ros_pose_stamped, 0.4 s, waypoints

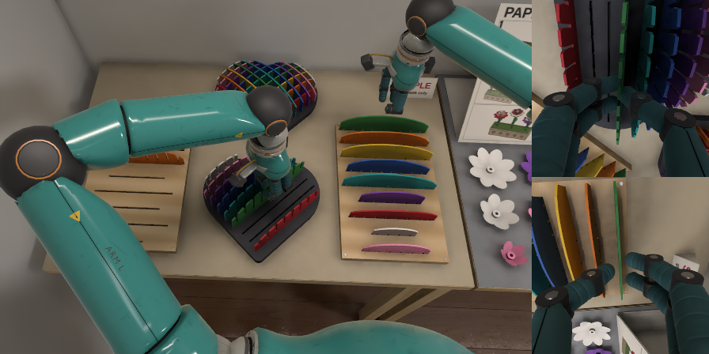R 626 -26 125, 5 -1 -100, 99 9 5, 10, tips 0 -14 146, 12 13 147, -12 13 147. L 418 202 91, -2 -2 -100, 65 76 -3, 0, tips 0 6 145, 12 -8 146, -12 -7 146. Base. Camera 58 170 819, 46 5 -89, 12 -99 1
right_pose: {position: {x: 0.6256, y: -0.0258, z: 0.1248}, orientation: {x: 0.676, y: 0.736, z: 0.016, w: 0.022}}
right_gripper: {position: 0.0100}
right_thumb: {thumb_x: 0.0000, thumb_y: -0.0142, thumb_z: 0.1456}
right_index: {index_x: 0.0115, index_y: 0.0129, index_z: 0.1469}
right_middle: {middle_x: -0.0115, middle_y: 0.0129, middle_z: 0.1469}
left_pose: {position: {x: 0.4176, y: 0.2016, z: 0.0912}, orientation: {x: -0.344, y: -0.939, z: 0.013, w: 0.004}}
left_gripper: {position: 0.0000}
left_thumb: {thumb_x: 0.0000, thumb_y: 0.0063, thumb_z: 0.1449}
left_index: {index_x: 0.0115, index_y: -0.0075, index_z: 0.1460}
left_middle: {middle_x: -0.0115, middle_y: -0.0075, middle_z: 0.1463}
base: {forward: 0.0000, left: 0.0000, turn_left: 0.000}

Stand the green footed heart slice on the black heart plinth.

right_pose: {position: {x: 0.6258, y: -0.0259, z: 0.1247}, orientation: {x: 0.676, y: 0.736, z: 0.016, w: 0.022}}
right_gripper: {position: 0.0101}
right_index: {index_x: 0.0115, index_y: 0.0126, index_z: 0.1461}
right_middle: {middle_x: -0.0115, middle_y: 0.0126, middle_z: 0.1461}
left_pose: {position: {x: 0.4176, y: 0.2016, z: 0.0913}, orientation: {x: -0.345, y: -0.939, z: 0.014, w: 0.005}}
left_gripper: {position: 0.0022}
left_thumb: {thumb_x: 0.0000, thumb_y: 0.0100, thumb_z: 0.1451}
left_index: {index_x: 0.0115, index_y: -0.0109, index_z: 0.1459}
left_middle: {middle_x: -0.0115, middle_y: -0.0108, middle_z: 0.1463}
base: {forward: 0.0000, left: -0.0001, turn_left: 0.000}
